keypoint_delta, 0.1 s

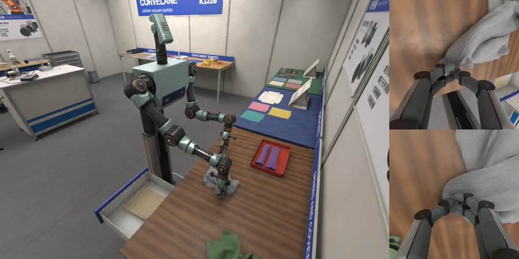R 147 892 666, 1 100 1, 55 -1 83, 0, tips 0 -6 145, 12 7 146, -12 5 147. L 191 823 983, -20 93 -30, -56 -36 -75, 0, tips 0 6 144, 12 -6 146, -12 -5 145. Base. Camera 1716, -1 55 84, 100 2 0

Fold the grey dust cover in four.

R500474500501501499501501499t500526484i500482491m500477488 L499475500t500477486i500518490m500515492 B500500500
